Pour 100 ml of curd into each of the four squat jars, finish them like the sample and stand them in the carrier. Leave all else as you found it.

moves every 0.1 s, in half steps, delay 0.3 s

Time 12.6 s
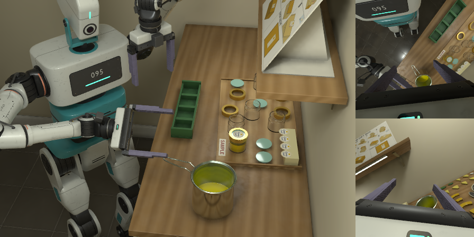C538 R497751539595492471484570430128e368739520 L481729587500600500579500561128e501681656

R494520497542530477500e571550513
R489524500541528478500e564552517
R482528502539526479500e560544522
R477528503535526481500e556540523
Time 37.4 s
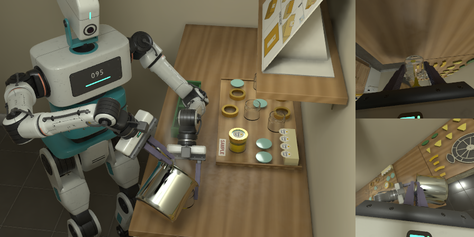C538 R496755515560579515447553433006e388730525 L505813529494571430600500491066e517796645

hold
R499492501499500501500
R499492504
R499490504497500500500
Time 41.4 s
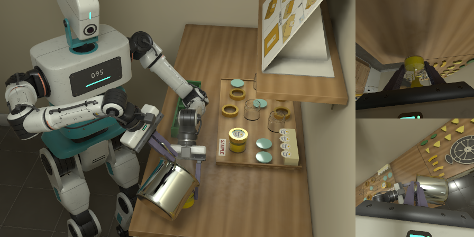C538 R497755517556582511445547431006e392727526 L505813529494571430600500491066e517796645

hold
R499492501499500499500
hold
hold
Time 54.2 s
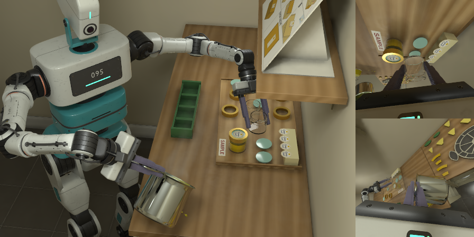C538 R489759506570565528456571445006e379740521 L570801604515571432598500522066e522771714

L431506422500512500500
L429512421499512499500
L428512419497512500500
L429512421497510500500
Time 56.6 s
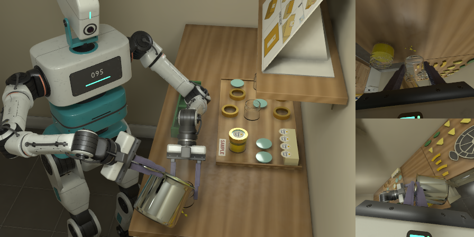C538 R489759506570565528456571445006e379740521 L505813529494571430600500491066e519794645

hold
hold
R506486514492498503500
R515480525483498509500
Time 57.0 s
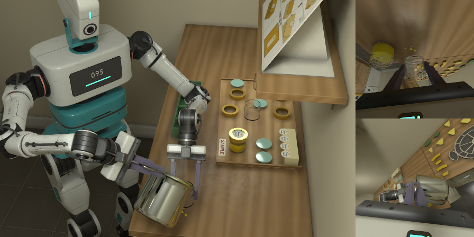C538 R489759506570565528456571445006e379740521 L505813529494571430600500491066e519794645

R522478532480500512500
R522482532482500513500
R520484531483500512500
R519486529483500512500
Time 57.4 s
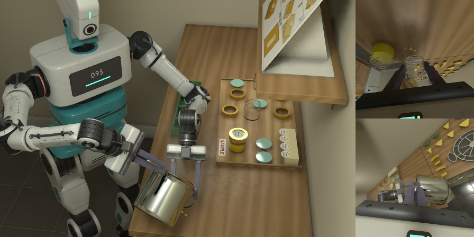C538 R492757510565573521451561438006e383735522 L505813529494571430600500491066e519794645

R515488522486500509500
R509488514490500507500
R503490508493500504500
R502490507494500503500
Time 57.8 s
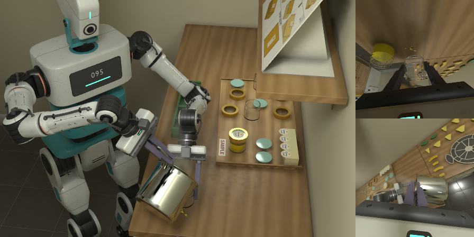C538 R496755516558581512446548431006e390729525 L505813529494571430600500491066e519794645

R500492506
hold
R499494501499500501500
hold
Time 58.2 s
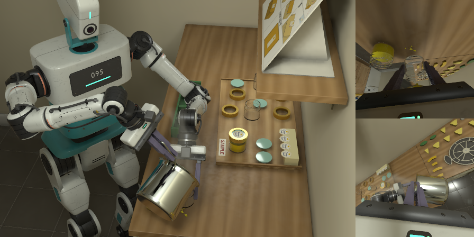C538 R497754518556583509445545430006e392727526 L505813529494571430600500491066e519794645

R500492503496500501500
hold
R499492504
R497492503499500501500
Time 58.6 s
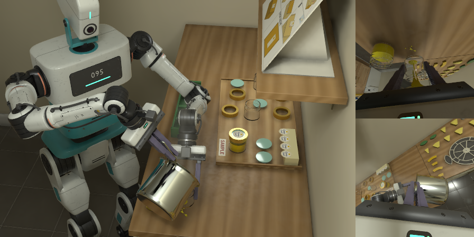C538 R498754518555583508445544429006e392727527 L505813529494571430600500491066e519794645

R497492503
R499492504496500501500
hold
R500492503
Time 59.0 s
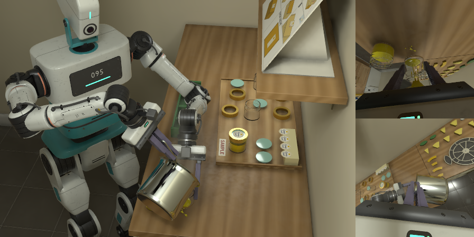C538 R498754518555583508444543429006e393726527 L505813529494571430600500491066e519794645

R499492501499500501500
hold
hold
R499494501496500501500
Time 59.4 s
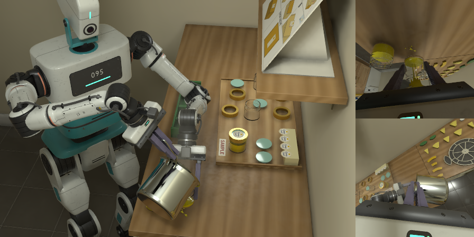C538 R498754518554584507444542429006e393726527 L505813529494571430600500491066e519794645

R500494503
R499492504
R497492503499500501500
R499492501
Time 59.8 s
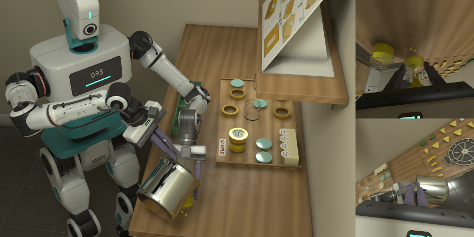C538 R499754519554584506444541428006e394725528 L505813529494571430600500491066e519794645

R500492503496500501500
hold
R497494503
R499494504499500501500
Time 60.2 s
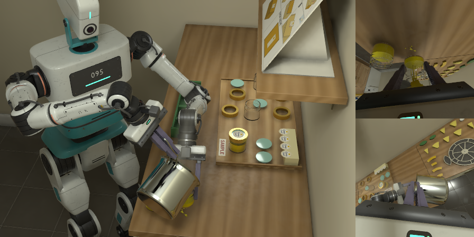C538 R499754519553584506444541428006e394725528 L505813529494571430600500491066e519794645

R499494504497500503500
hold
hold
hold
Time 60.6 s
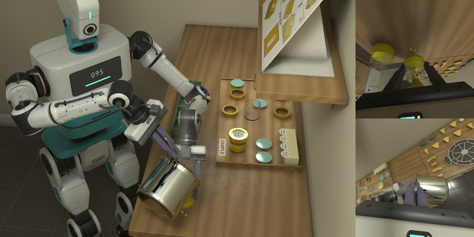C538 R499754520553585505443539428006e395725528 L505813529494571430600500491066e519794645

hold
R500492503
hold
R497492503496500501500
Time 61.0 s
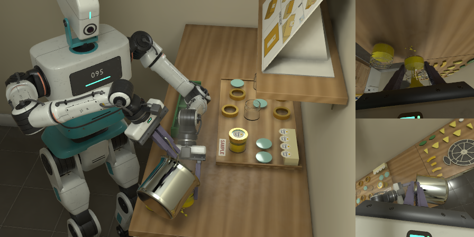C538 R499754520553585505443539428006e395725528 L505813529494571430600500491066e519794645

R496494501
hold
hold
hold
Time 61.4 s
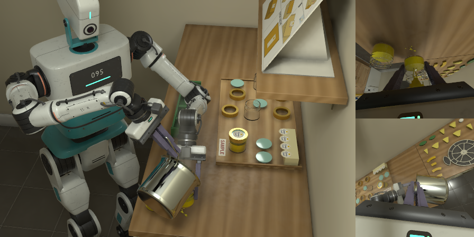C538 R499754520552585504443538427006e395724529 L505813529494571430600500491066e519794645

hold
hold
hold
hold
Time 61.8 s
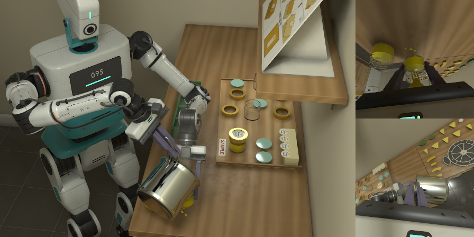C538 R499754520552585504443539427006e395724529 L505813529494571430600500491066e519794645

hold
hold
R491496494504500496500e491498494
R484498485510500493500e479510488
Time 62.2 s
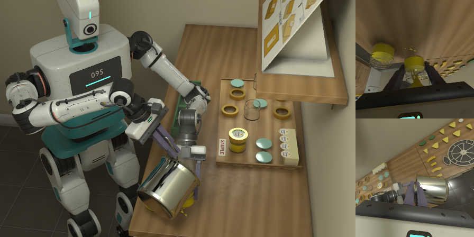C538 R499754520552585504443539427006e395724529 L505813529494571430600500491066e519794645

R477504472515500487500e467522479
R473504468518500484500e461530477
R471502469520500486500
R474502475517500488500
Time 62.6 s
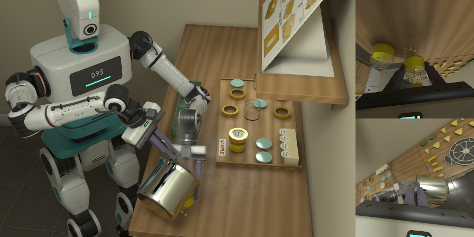C538 R497755516558581511446548431006e390728526 L505813529494571430600500491066e519794645

R483500481513500490500
R486500483510500493500
R490498490508500494500
R493496496504500496500
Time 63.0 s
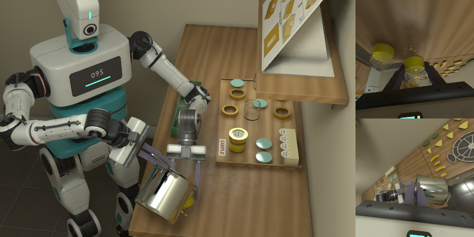C538 R492757510566572522452563439006e383735522 L505813529494571430600500491066e519794645

hold
hold
hold
R497494500
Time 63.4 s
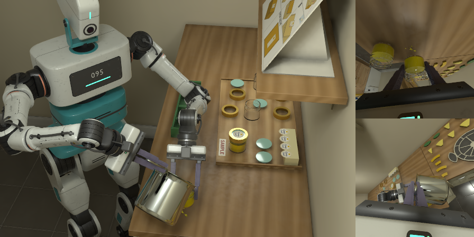C538 R490757508567570524454566440006e381737521 L505813529494571430600500491066e519794645

hold
hold
hold
hold
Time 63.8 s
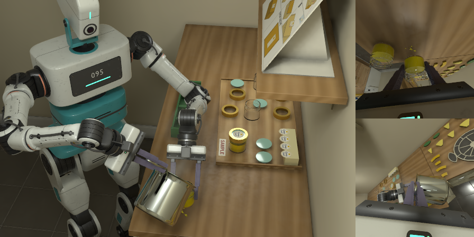C538 R490757508567570524454565440006e381737521 L505813529494571430600500491066e519794645

hold
hold
hold
hold
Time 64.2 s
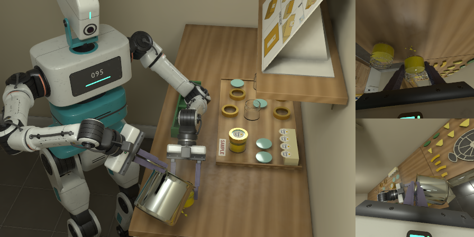C538 R490757508567570524454565440006e381737521 L505813529494571430600500491066e519794645

hold
hold
hold
hold
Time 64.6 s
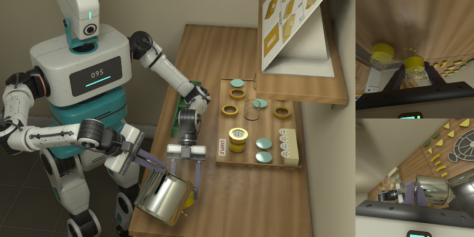C538 R490757508567570524454565440006e381737521 L505813529494571430600500491066e519794645

hold
hold
hold
hold
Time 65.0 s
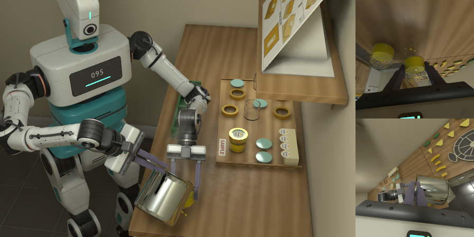C538 R490757508567570524454565440006e381737521 L505813529494571430600500491066e519794645

hold
hold
L510496513
L520496528
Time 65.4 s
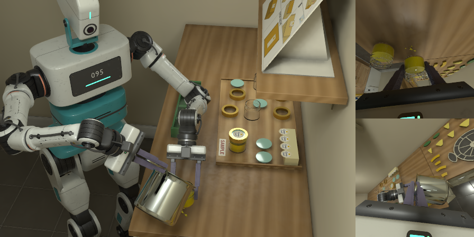C538 R490757508567570524454565440006e381737521 L505813529494571430600500491066e519794645

L525498546500502500500
L521500559500506500500
L497502575500518500500
L473504588500528500500
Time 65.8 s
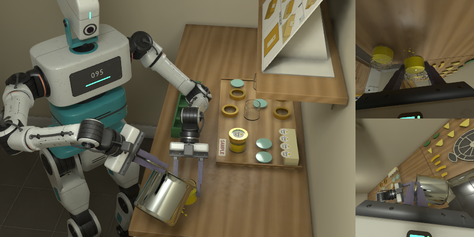C538 R490757508567570524454565440006e381737521 L509812535493571430600500491066e522794651

L464504595500532500500
L462506597500532500500
L464506595500532500500
L464506598500534500500
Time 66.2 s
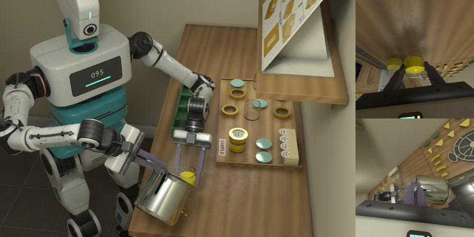C538 R490757508567570524454565440006e381737521 L504814556479571433595500470066e525793669

L464504598500534500500
L464506598501532501500
L464506598501532501500
L464506598500532500500
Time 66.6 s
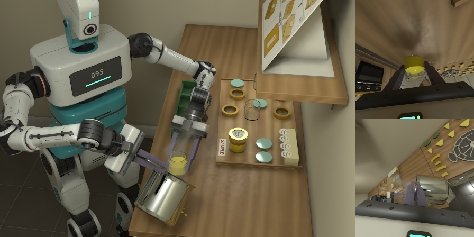C538 R490757508567570524454565440006e381737521 L497815575465571439587499450066e527786689

L468508594500532500500
L470514583500528500500
L483530550501516501500
L495542517
